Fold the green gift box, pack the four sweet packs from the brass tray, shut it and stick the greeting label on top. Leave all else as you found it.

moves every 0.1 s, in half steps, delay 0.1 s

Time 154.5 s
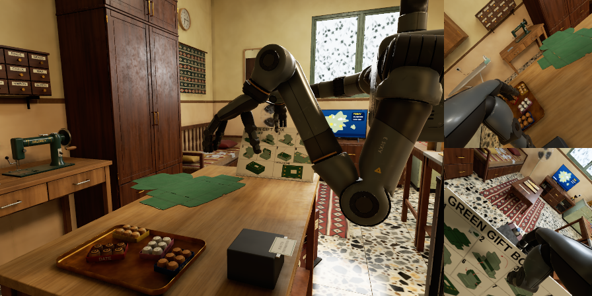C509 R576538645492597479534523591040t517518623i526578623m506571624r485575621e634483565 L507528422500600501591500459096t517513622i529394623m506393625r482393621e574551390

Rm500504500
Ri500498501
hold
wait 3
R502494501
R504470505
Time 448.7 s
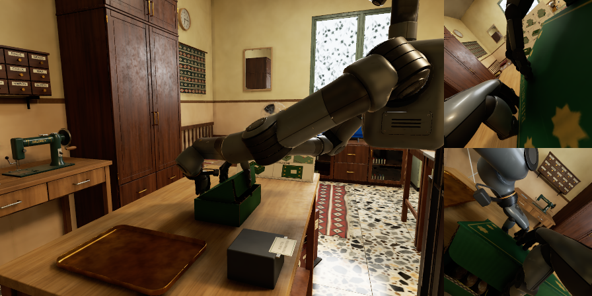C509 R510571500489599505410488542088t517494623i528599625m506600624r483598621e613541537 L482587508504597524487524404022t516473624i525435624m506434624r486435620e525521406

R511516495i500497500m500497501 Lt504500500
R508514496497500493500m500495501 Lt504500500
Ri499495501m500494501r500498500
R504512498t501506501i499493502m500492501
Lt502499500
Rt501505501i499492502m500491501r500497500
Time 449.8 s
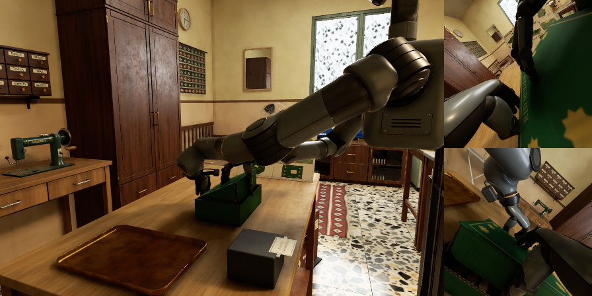C509 R511573499482598508410480539088t517496624i528599624m506601624r483597621e617542537 L483587508503597524487524404022t517473624i525435624m506434624r486435620e525521405

R503516495t500507501
R506512495496498492500
R507508493492498484500 L500502500t501498500
R509506491490498476500i499493502m500496501
R507502493488498472500e474490501 L500500497t501499500
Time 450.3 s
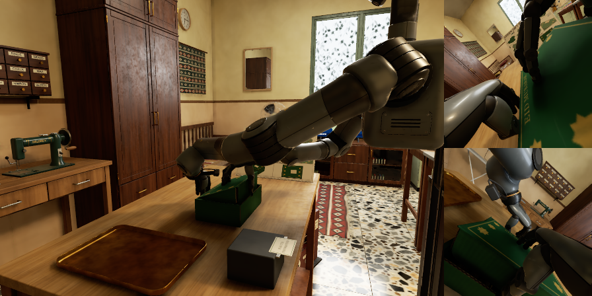C509 R513574499485599507410483540089t517498624i529602624m506604623r483598621e618542537 L483587509504597524487524404020t517471624i525435624m506434624r486435620e525522405

R505502493489498475500t500507501i499491502
R505506496493498483500t500508501i499490502m500492501 L500500500
Rt500510501r500497501
Rt500511501i499489502 Lt500501500
Rt500512501i499488502m500490501
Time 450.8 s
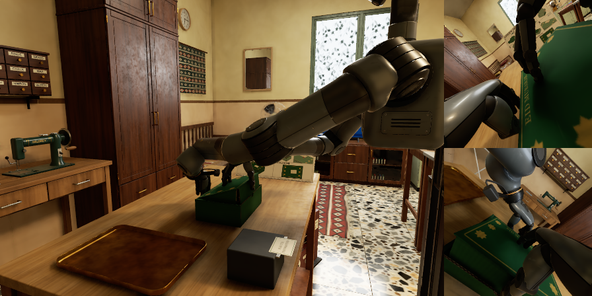C509 R513573498495600502408495540091t517497624i529603624m506606623r483598621e614541537 L483587508503597524487524404020t518471624i525435624m506434624r486435620e525522405

R505510496495500489500t500513501
R506504495491498479500t500512501r500498500
R509498494484498467500t500509501i499489502
R502494497481498457500t500507501i499490502m500491502
R492494501481498454500t500504501r500498500
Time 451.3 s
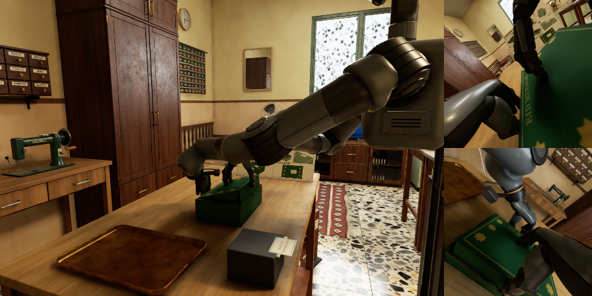C509 R515571498508600496408509539085t517502624i528600624m506606623r483596621e611540537 L483587508503597524487524404021t517472624i525435624m506434624r486435620e525522405

R483498507483498458500t500502500i500494501 Lt500501500
R473498510484500464500t500499500i500498500r500501500
R466502513488500472500t500492499i500504500m500495501r500503500
R465506515m500498500
R472512512500500503500m500502500r500501500 Lt500499500
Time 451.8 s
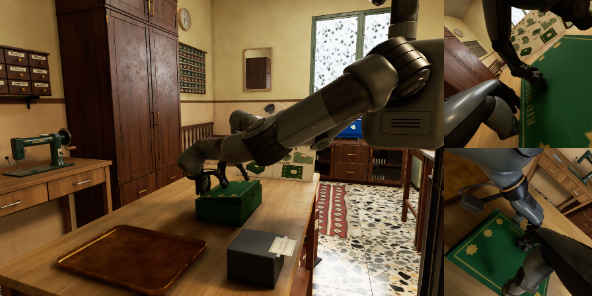C509 R508570500537592485416540535080t517498624i528594626m506595625r483598621e595534532 L483587508503597524487524404021t517472624i525435624m506434624r486435620e525522405

R483516507506500516500i500504499m500502500
R495520504510500524500i501506499m500503500
R503520500511500525500i501506498 Lt499500500
R506520499509500521500m500505500
R503520500507500517500i500500499m500506500e527510510
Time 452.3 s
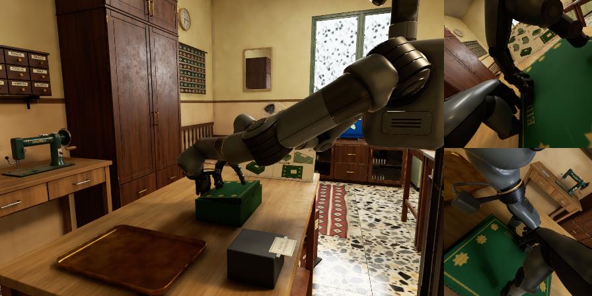C509 R506572501520598492410521538083t517496624i528599624m506594624r483598621e599536534 L483587508503597524487524404021t517472624i525435624m506434624r486435620e525522405

R502518501503500510500i500498501m500507501e516504509 L497502500
Ri500498501m500509501
R500512500500500497500m500510501 Lt501500500
Rm500511501
Rm500511500
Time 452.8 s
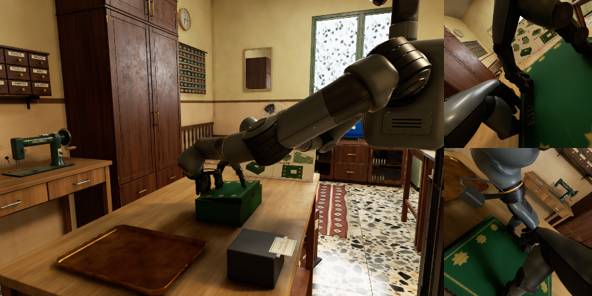C509 R506574501512599495409513538083t517496624i528598625m506594624r483598621e603537535 L483587508503597524487524404021t517472624i525435624m506434624r486435620e525522405

Rm500511500
hold
R500506503503500507500
R502500501507500517500m500509500 Lt500501500
R504494501510500524500m500503500
